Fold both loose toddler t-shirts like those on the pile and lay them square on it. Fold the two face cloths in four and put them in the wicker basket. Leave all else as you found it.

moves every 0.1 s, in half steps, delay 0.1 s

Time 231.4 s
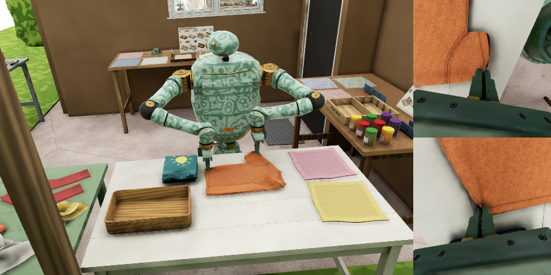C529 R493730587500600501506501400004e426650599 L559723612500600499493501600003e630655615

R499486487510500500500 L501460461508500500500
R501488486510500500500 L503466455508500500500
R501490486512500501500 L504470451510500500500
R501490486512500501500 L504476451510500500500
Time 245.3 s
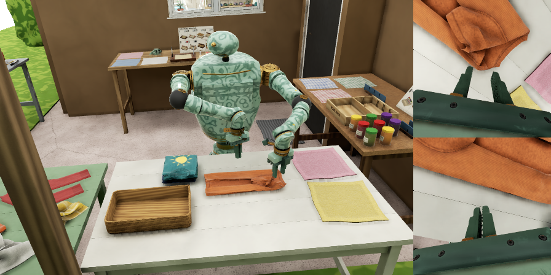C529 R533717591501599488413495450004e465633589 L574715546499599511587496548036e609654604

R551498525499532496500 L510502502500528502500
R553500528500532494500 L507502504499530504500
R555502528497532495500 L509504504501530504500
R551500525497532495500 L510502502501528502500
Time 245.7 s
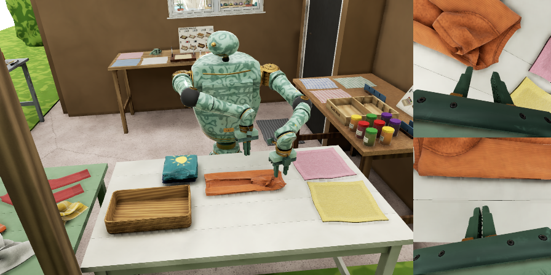C529 R544717596501599486404497474004e477632591 L576716547499599512596498527036e610655604

R540500520497524495500 L508502502500522502500
R529500515499516498500 L504500501500516502500
R515500508
R503498503500502498500 L500500502
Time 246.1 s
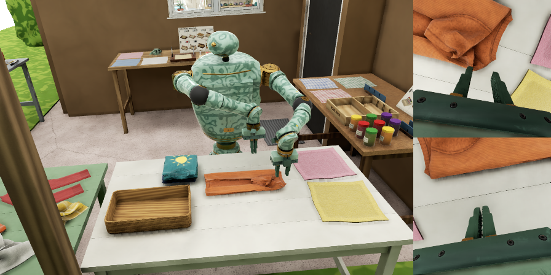C529 R552717600500599485401499490004e488632594 L578716547499599512599500512036e611656605

hold
hold
hold
L500498502
R500500500 L495498505 B502502500
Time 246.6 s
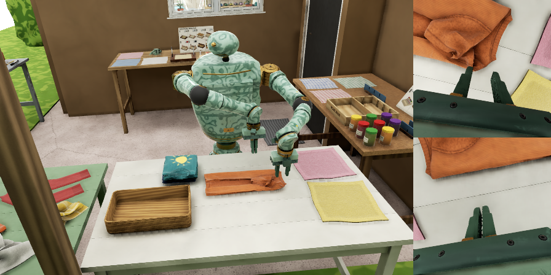C529 R552717600501599485400500490004e488632594 L578717547499599512599500512036e611656605

L492498506 B504503500
L494500509 B505504500
L491500512 B506505500
L486498515 B507506500
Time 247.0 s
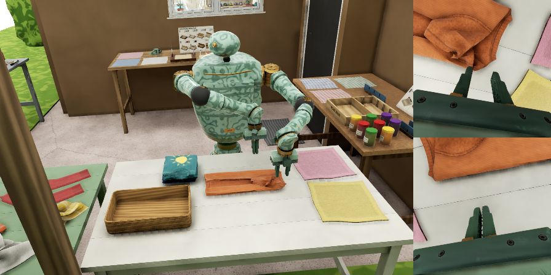C529 R554717598501599485401500490004e489632592 L578716547499599512599500513036e613656604

L484500517 B508507500
L484500517 B509508500
L483500518 B510508500
L480498522 B511509500
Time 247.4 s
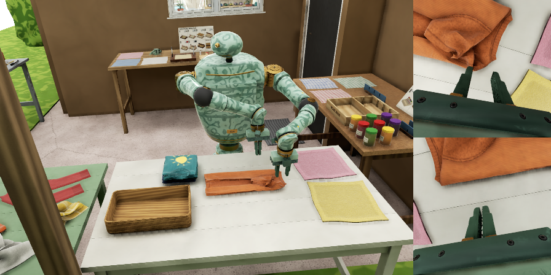C529 R557717595501599485401500490004e493632589 L578716547499599512599500513036e617657601

L478498521 B511509500
L478498521 B512510500
L478500523 B512510500
L478500523 B512510500
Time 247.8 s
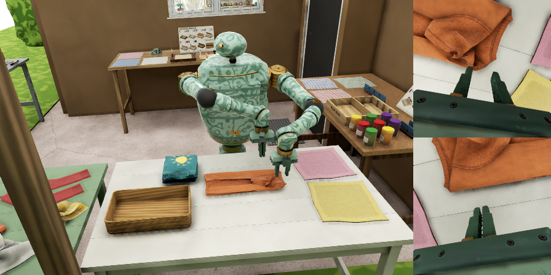C529 R562717590501599485401500490004e497632584 L578716547499599512599500513036e623657597

L478500523 B512511500
L478498523 B512511500
L478498523 B512510500
L478498523 B512509500
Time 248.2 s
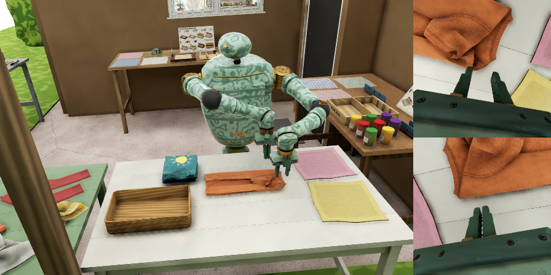C529 R567717585501599485401500490004e502632579 L578717547499599512599500513036e628657592

L478500521 B511509499
L481500520 B510509499
L483498518 B510508500
L485498517 B509507501
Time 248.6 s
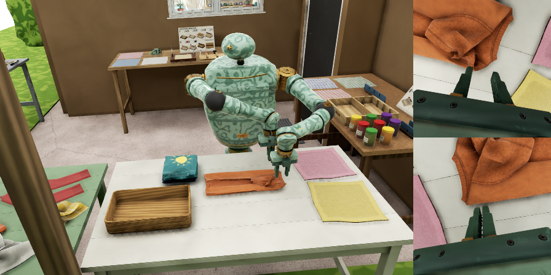C529 R571717581501599485400500490004e506632575 L577716547499599512599500512036e632657588

L486500515 B507506500
L486498513 B506506500
L489498512 B505505500
L494498507 B504503500
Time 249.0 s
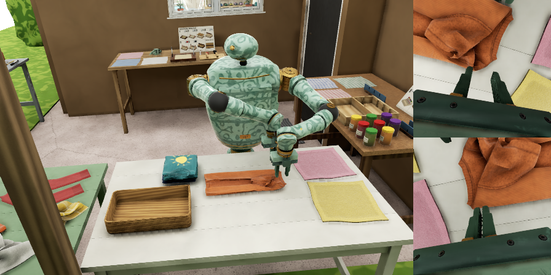C529 R574717578501599485400500490004e509632572 L578716547499599512599500512036e635658584

L495500505 B503502500
hold
hold
R514518503500502502532 L505518503501504502500
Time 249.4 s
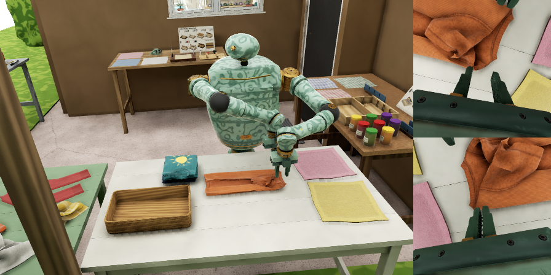C529 R575717577501599485400500490004e510632570 L578717547499599512599500512036e636658583

R524536502499504504500 L509538504503506505500
R530542503499504504500e534548513 L513546505505506505500
R528538503499504504500e526554513 L513540505503506505500
R516524504e515536508 L505524505501504502500
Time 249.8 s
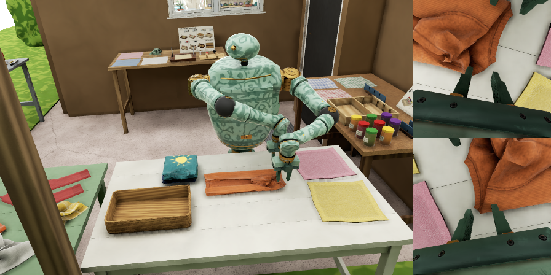C529 R580725577498599485400497493036e516638572 L580724548496599515600503508036e637662585

hold
hold
hold
R498510500 L500508500
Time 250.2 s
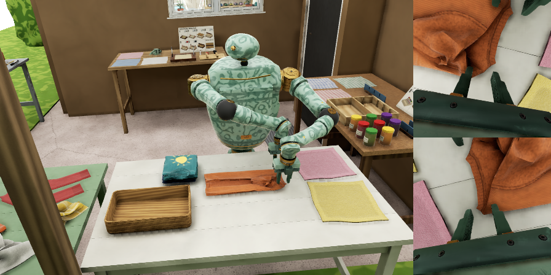C529 R581727577497599484400496493036e518643573 L580726548496599515600503507036e637664586

R495520497500502500500e492526498 L500518502
R493522496e488534499 L498524501
R494520499e488530499 L498522501
R496512501 L498510501
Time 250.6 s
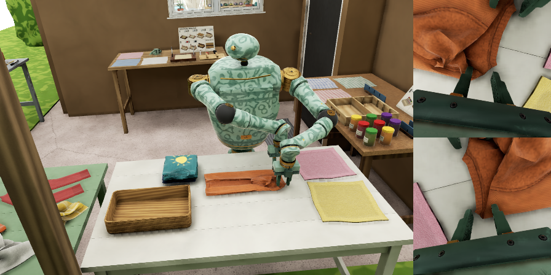C529 R580731577497599484400496494036e517647573 L580731548496599516600503507036e636666586

R498504500498500500500 L500504502
hold
hold
hold
R500502502 L500502502
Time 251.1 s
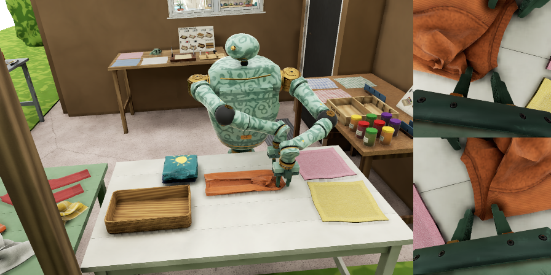C529 R580732576498599484400497494036e516649573 L580732548496599515600503507036e636667587

R500504500 L500504502
R500504500 L500504502
R500504500 L500504502
L500506502
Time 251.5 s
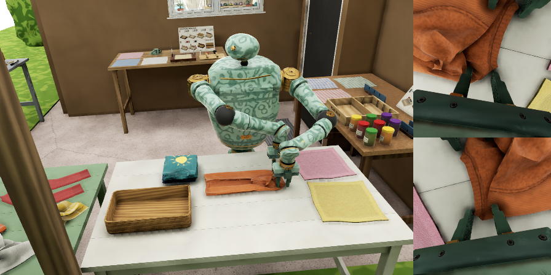C529 R580732576498599484400497494036e516649573 L580733548496599515600503507036e636668587

L500506500
R500504500 L500506500
L500506502
L500506502500502500500
hold
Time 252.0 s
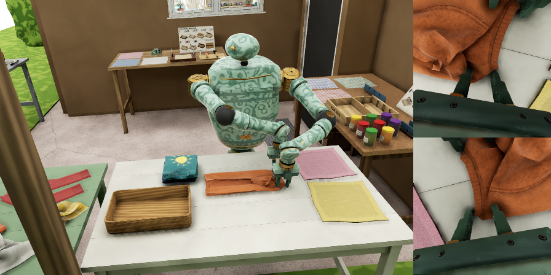C529 R580733576497599484400496494036e516650573 L580733549495599515600504507036e636668587

hold
R498504500 L501504502
hold
L500504500
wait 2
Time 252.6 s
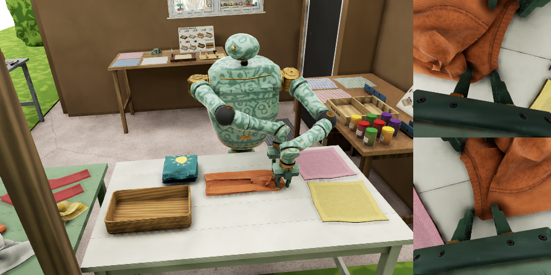C529 R580733576497599484400496494036e516649573 L580733548495599515600504507036e636669587

R500504500500500498490 L500504502500500498490
R500506500500500498490 L500504502500500498490
R500504500500500500490 L502504500500500498490
R500504500500500500490 L502506500500500500490
R500504500500500500491 L502506500500500500490
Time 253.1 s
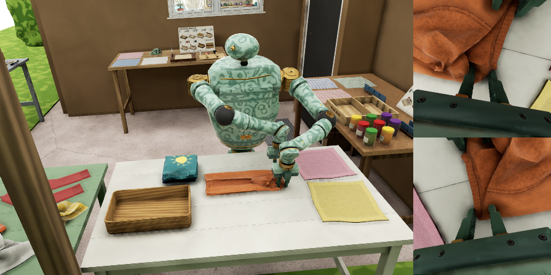C529 R580733576498599484400496494019e516650573 L579733549495599515600504507026e636668587

R500504500500500498492 L502504500500500498490
R502506500500500498495 L504506501500500498492
L504506501500500498492
R500504500
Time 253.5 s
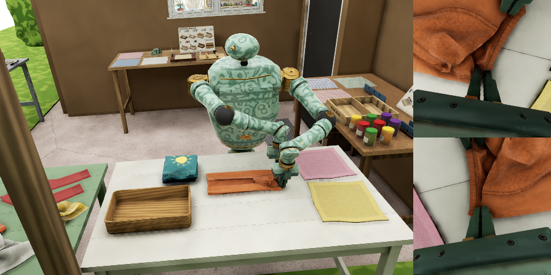C529 R580733576498599484400497494002e516650573 L579733549495599515600504507008e636669587

hold
hold
hold
L504504501
hold
L502506500
hold
hold
hold
hold
hold
hold
hold
hold
hold
hold
L502504500
hold
L502506500
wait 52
R500492500 L502492500
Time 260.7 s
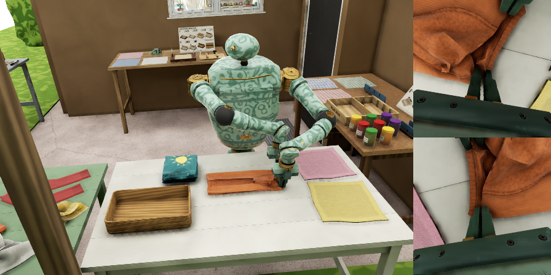C529 R580733576498599484400497494002e516650573 L579733549495599515600504507008e636668587

R498480500500500498500 L500478500501500496500
R494466500501500496500 L494462500501500494495
R489454501501500496500 L489452501500502494500
R485452500501500496500 L487450501500502494500
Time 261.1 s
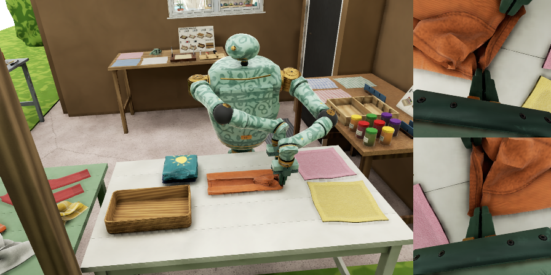C529 R579727576500599484400499494002e514647572 L579727548498599516600501507003e636666586

R484454500501498496500 L485452500
R480456499 L480456499501500496500
R475456500499500498500 L475456500501500496500
R471458501499500496500 L473458501501500496500
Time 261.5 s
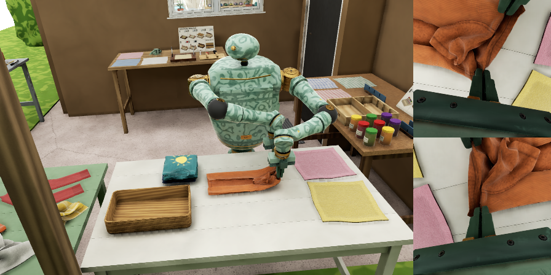C529 R575717576502599485400501493002e508639569 L575717548501599516600498506003e633659582

R469460499 L471460501
R467462498500500498500 L469464501500500498500
R465466500 L467466500500500498500
R461468499500500498500 L463468499500500498500
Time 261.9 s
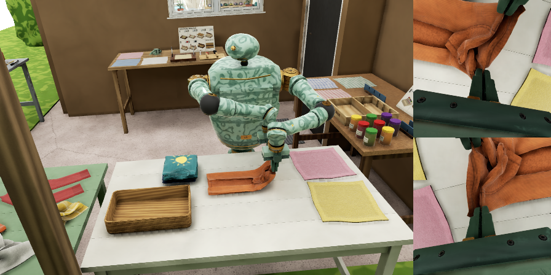C529 R568708576505599484400504493002e500632568 L569709548503599516600496506003e628652579

R461470499 L463470499500500498500
R467478500 L469478501
R477486501 L479486501
R489494501 L490492500
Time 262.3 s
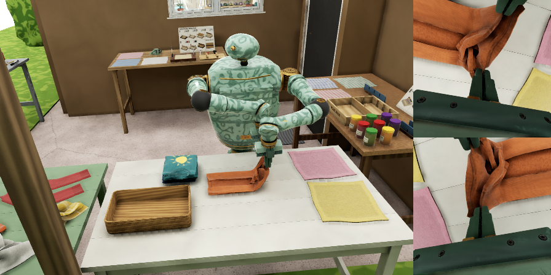C529 R560703576506599485400505493002e491627567 L561703548505599516600494506003e621648576

hold
hold
hold
hold
hold
